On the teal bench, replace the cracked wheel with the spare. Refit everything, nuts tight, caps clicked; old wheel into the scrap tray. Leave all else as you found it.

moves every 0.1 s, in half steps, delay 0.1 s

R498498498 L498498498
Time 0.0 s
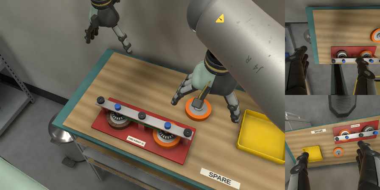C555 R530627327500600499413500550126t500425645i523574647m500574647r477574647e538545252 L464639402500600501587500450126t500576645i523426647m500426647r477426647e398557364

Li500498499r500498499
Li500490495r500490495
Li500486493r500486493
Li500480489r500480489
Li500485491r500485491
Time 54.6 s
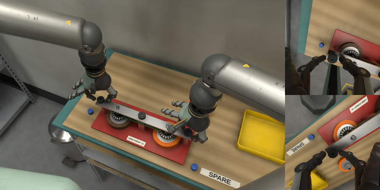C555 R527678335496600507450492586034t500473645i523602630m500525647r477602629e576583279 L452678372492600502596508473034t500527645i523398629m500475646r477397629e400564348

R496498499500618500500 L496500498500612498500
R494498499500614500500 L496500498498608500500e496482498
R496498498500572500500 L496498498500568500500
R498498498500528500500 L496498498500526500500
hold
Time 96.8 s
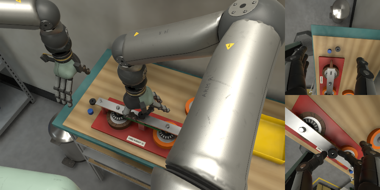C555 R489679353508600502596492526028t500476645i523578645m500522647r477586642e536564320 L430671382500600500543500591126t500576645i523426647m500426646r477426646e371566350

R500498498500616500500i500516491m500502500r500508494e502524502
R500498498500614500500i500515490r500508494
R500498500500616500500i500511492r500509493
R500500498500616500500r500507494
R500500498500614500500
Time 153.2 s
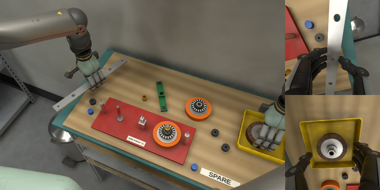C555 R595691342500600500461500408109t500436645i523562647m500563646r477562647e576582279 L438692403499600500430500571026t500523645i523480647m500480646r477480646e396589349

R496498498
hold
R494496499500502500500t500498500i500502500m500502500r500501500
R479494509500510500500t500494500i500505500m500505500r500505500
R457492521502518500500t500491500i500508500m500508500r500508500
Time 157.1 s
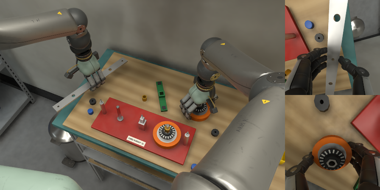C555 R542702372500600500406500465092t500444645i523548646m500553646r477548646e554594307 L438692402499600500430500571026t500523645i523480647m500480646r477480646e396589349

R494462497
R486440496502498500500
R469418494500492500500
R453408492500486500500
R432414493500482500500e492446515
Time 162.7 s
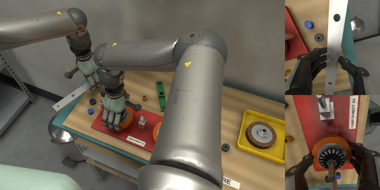C555 R467697362500600499458499409092t500443645i523547647m500553647r477548646e520585328 L438692403500600500430500571026t500523644i523480647m500479647r477479646e396590349

hold
hold
hold
R500504498t500530499i500486501m500479500r500485501
Rt500519503i500502502m500490503r500499501
Rt500498504i500530498m500505503r500530498
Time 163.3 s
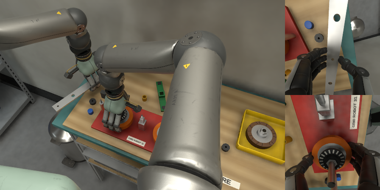C555 R467698362500600499458499409092t500443645i523547647m500553646r477548646e520586328 L438692402500600500430500571026t500523644i523480647m500479647r477479646e396590349

Rt500487502i500544489m500517501r500545488
Rt500483500i500546482r500545483
Ri500525487m500514498r500525487
Ri500511492r500513491
Rt500493498i500506495r500506495
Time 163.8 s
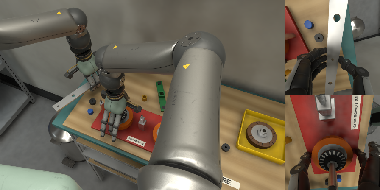C555 R468699363500600499458499409123t500430647i523597634m500570648r477596634e520586328 L438692403499600500430500571026t500523644i523480647m500479647r477479646e396590349

Rt500496498 Lt500473488m500515494r500515495
R500494498t500502499m500497500r500502498
R500488498t500507499m500493499
R500480498t500509499m500491499
R498472498t500510499m500490499
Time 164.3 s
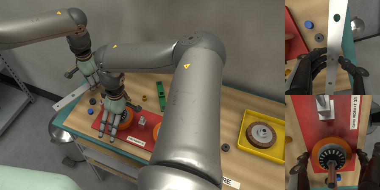C555 R467697362500600499458499409124t500428646i523603629m500570647r477602629e520586328 L438692403500600500430500571026t500523644i523480647m500479646r477479646e396590349

R499464496t500509500m500490500
R501460496t500508500m500490500
R502446498t500507500m500489500
R502430500500504500500t500506500m500489500
R505418505500514500500t500507500m500488500e511452495
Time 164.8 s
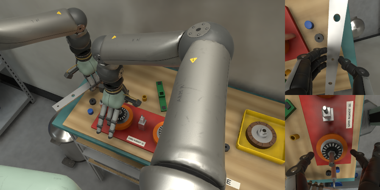C555 R468687362500600500458500409095t500441645i523603629m500554647r477602629e522579327 L438692402500600500430500571026t500523644i523480647m500479646r477479646e396590349

R515412512500528500500t500507500m500488500e509450495 Le508500497
R525422523498548500500t500508500m500488500e511460493
R536450537498570500500t500509500m500489500e502470496
R545488544500586500500t500509500m500489500e498496500 L499500494500498500500
R550518551500596500500t500509500m500489500
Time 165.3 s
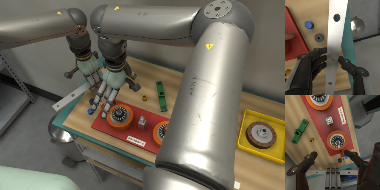C555 R473668368500600499428499431069t500451645i523603629m500537647r477602629e526568325 L438692402500600500430500571026t500523644i523480647m500479646r477479646e396589349

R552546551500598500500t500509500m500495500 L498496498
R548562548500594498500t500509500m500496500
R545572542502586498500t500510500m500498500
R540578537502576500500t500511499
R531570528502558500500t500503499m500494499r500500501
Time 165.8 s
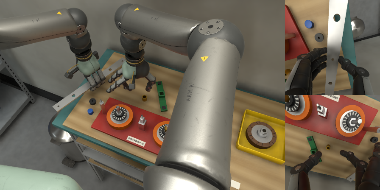C555 R486681382500600499401500512047t500463645i523603629m500527647r477602629e525580326 L438692403500600500429500571026t500523644i523480647m500479646r477479646e395589349

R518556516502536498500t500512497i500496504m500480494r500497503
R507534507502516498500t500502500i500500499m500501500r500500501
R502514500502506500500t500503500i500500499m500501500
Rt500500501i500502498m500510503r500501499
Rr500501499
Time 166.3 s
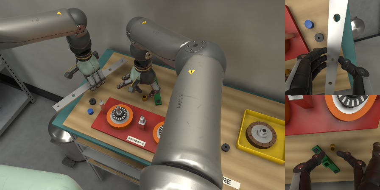C555 R491694387500600500409500542031t500471644i523601630m500520645r477602630e521590327 L438692403500600500429500571026t500523644i523480647m500479646r477479646e395589349

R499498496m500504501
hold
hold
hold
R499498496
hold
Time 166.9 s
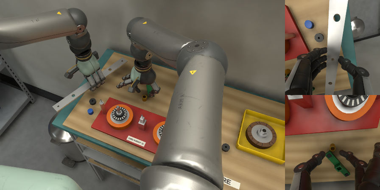C555 R491694387500600500409500542036t500472645i523603629m500526647r477601630e522590327 L438692403500600500429500571026t500523644i523480647m500479646r477479646e395589349

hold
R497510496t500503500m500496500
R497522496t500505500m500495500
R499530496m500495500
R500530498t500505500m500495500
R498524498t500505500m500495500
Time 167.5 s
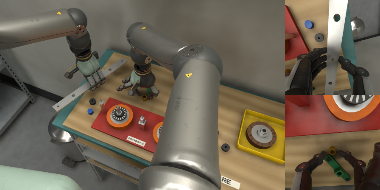C555 R490699387500600500409500542027t500476645i523603629m500521647r477601630e520593327 L438692403500600500429500571026t500523644i523480647m500479646r477479646e395589349

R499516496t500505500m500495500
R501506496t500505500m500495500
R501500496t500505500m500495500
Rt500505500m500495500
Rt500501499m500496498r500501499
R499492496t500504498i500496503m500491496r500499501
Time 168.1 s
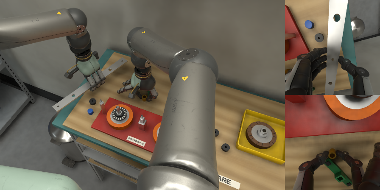C555 R490702387500600500409500542015t500482645i523603629m500515647r477601630e518596327 L438692403500600500429500571026t500523644i523480647m500479646r477479646e395589349

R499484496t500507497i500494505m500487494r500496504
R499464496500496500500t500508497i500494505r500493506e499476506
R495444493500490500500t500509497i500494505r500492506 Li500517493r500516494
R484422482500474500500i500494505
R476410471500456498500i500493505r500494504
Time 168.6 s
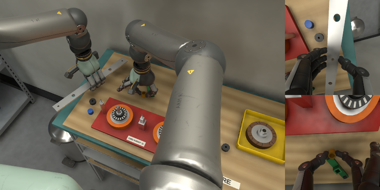C555 R489694386500600500407500536014t500482645i523595635m500514646r477593637e521591327 L438692403500600500429500571026t500523644i523480646m500479646r477479646e396589349

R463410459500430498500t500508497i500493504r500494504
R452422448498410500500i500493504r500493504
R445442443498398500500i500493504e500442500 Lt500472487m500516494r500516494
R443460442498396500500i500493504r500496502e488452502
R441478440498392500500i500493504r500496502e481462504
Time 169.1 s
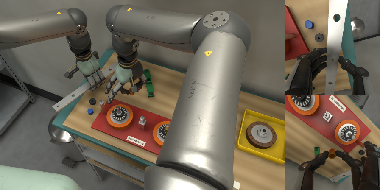C555 R478674374500600501408500461014t500483645i523585641m500514646r477585642e527574326 L438692402500600500429500571026t500523644i523480646m500479646r477479646e396589349

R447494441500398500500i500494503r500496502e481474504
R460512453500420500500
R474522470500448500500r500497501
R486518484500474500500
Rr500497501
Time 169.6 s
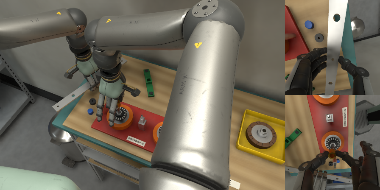C555 R467675363500600500457500410014t500483644i523578645m500514646r477580644e523568327 L438692403500600500429500571026t500523644i523480646m500479646r477479646e396589349

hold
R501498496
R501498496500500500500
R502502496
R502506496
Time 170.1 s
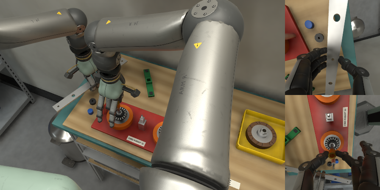C555 R467676363500600500458500409014t500483644i523578645m500514646r477578645e522568327 L438692402500600500429500571026t500523644i523480646m500479646r477479646e396589349

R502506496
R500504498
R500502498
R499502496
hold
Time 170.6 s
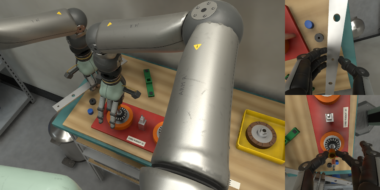C555 R468677363500600500458500409014t500483644i523578645m500514646r477578645e523569327 L438692403500600500429500571026t500523644i523480646m500479646r477479646e396589349

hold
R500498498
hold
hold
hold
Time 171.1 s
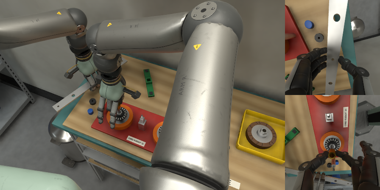C555 R468678362500600500458500409014t500483644i523578645m500514646r477578645e523570327 L438692403500600500429500571026t500523644i523480646m500479646r477479646e396589349

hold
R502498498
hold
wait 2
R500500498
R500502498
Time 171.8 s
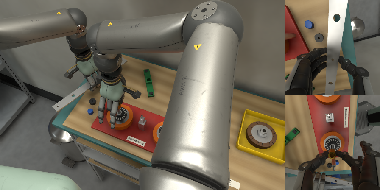C555 R468678363500600500458500409014t500483644i523578645m500514646r477578645e523570327 L438692403500600500429500571026t500523644i523480646m500479646r477479646e396589349

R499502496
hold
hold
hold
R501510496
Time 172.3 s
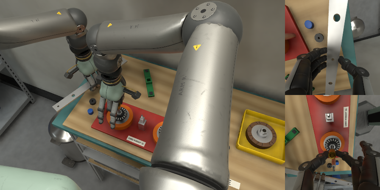C555 R468678363500600500458500409014t500483644i523578645m500514646r477578645e523570327 L438692403500600500429500571026t500523644i523480646m500479646r477479646e396589349

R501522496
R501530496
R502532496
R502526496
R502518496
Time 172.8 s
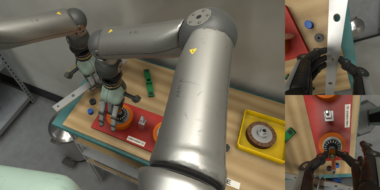C555 R467684363500600500458500409014t500483644i523578645m500514646r477578645e522574327 L438692403500600500429500571026t500523644i523480646m500479646r477479646e396589349

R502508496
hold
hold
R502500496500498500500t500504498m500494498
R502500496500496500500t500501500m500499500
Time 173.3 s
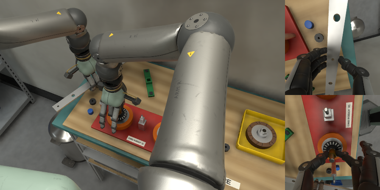C555 R467687363500600501458500409014t500483644i523578645m500514646r477578645e521576328 L438692403500600500429500571026t500523644i523480646m500479646r477479646e396589349

Rt500499500m500501500
hold
Rt500499500m500501500
Rt500499500m500501500
R500494498t500495500i500502499m500506500r500502499
R500486498t500490500i500512493m500512500r500512494
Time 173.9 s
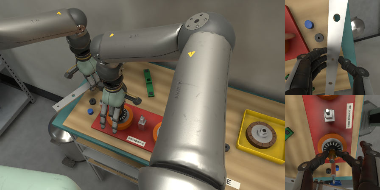C555 R468687362500600500460500408017t500481645i523578645m500515646r477578645e521576328 L438692403500600500429500571026t500523644i523480646m500479646r477479646e396589349

R498474498t500488500i500514492m500513500r500514492
R500462498t500492500i500514492m500509500r500514492
R508448503502506500500t500496500i500511492r500513491
R517440510500514500500i500510492r500510492e515464492 Lt500472488i500517494m500517494r500517494
R539448525500530500500r500508494e517468490
